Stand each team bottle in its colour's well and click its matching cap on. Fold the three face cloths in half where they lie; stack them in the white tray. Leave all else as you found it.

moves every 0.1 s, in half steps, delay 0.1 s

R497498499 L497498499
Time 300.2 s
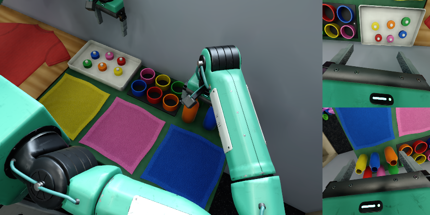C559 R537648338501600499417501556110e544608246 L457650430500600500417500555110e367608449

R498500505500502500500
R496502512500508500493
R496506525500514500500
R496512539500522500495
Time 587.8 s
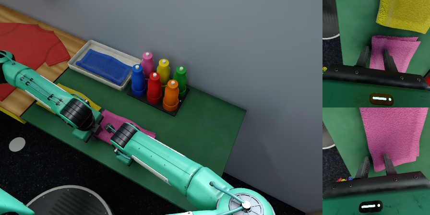C559 R483708324507599512546487588035e541616259 L443709344506599512546487588036e360659386

R497502499 L497504499
R497504499 L498504501
R497504499 L498504501
R497504499 L497504499
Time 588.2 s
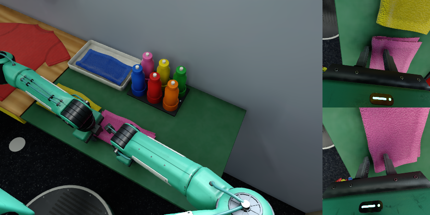C559 R483709324507599512546487588035e541616259 L443710344506599512546487588036e360659386

R497502499500500500493 L497504499500500500493
R498502501
hold
hold
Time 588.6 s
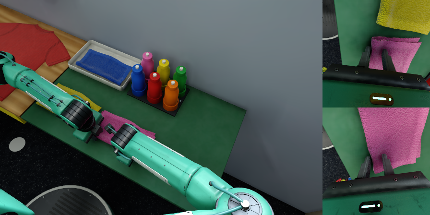C559 R483710324507599512546486587028e541617259 L443710344506599512546486588029e360659386

R497502499500500500493 L497502497500500500492
R498502501
R497502499498500501492 L496502495498500501493
hold
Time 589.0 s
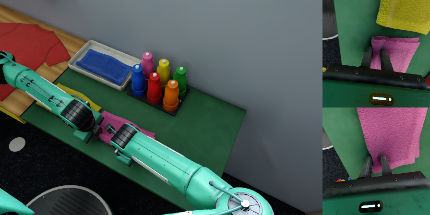C559 R483709325507599512546486587015e541617259 L443710344507599512546486588016e360659386

R497504499498500501493 L496504495500500500493
R500504500
R501504502500500500495 L497504497498500501494
R501504502500500500495 L497504497498500501494
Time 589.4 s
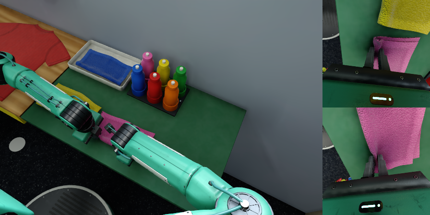C559 R483709325506599512546487588006e541616259 L443710344507599512546486588009e360659386

R502506499
hold
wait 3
R500502500 L497500499
R501498502 L497496499
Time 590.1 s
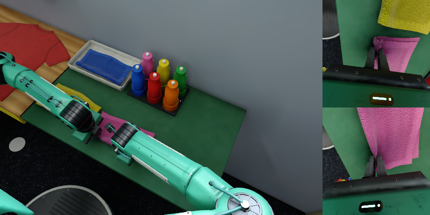C559 R483709325506599512546487588005e541616259 L443709344507599512546486588008e360659386

R503492501501500497500 L498490501
R503486501501500497490 L499484503
R501480504 L499478504502500499500
R500474506502500499500 L499474504
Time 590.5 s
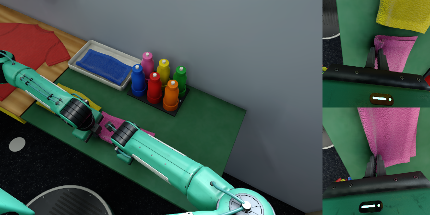C559 R484706326507599512546486587004e541615259 L443706345507599513546486588007e361658386

R500468506 L501470504502500499500
R502466506501500497500 L502466506
R503462508503500497500 L503462508504500499500
R501458510504500499500 L503460509
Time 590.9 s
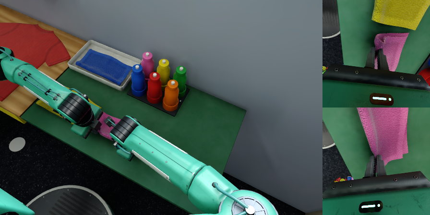C559 R485699327508599514546484587004e541612257 L444699346507599514546484588007e362654387

R505456513504500499500e497476497 L505456513503502497500
R506454517503500497500 L506452517
R507450521503500497500 L507450521504500499500
R510448524504500499500 L510448524504500499500
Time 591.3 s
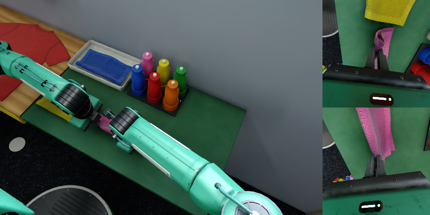C559 R486688331509598516546481587004e540607256 L446689350509598516546481587007e363648389

R513446525506500498500 L513446527504500499500e507456508
R512442530505500496500 L512442530506500498500e503430514
R507442533505500496500 L507442532505500496500e494430515
R500444538505500496500 L498444539505500496500
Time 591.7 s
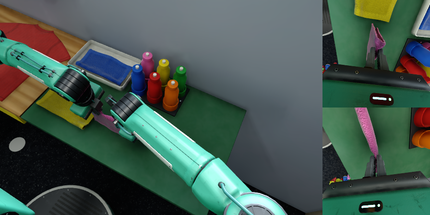C559 R489675339511597520546477586004e539602256 L449675358511597520546477586007e363635391

R482456540505500496500 L483456542
R464468544e483476555 L466468543504500499500
R451484542503500497500e478476565 L452482544506500498500
R446492540505500496500e476482565 L445492542505500496500
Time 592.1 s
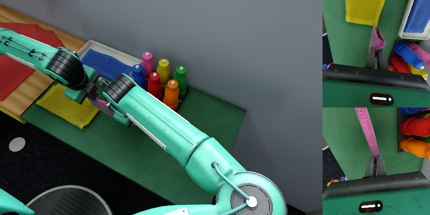C559 R481669349513597522545474585004e536596267 L441670368512597523545474585007e354630394

R443496538506500498500e475490563 L442496541505500496500
R443498538506500498500e470494567 L443498538
R443498538506500498500e468494566 L443498538504500499500
R443498538506500498500e465494565 L442498541506500498500
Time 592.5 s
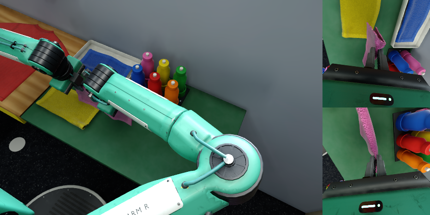C559 R471669357514596526545471584004e529594281 L431669376514596525545471585007e338630396

R443498538505500496500 L443496538506500498500
R446496540505500496500 L443496538504500499500
R446496540506500498500 L444498540504500499500
R446498540506500498500 L447498541506500498500
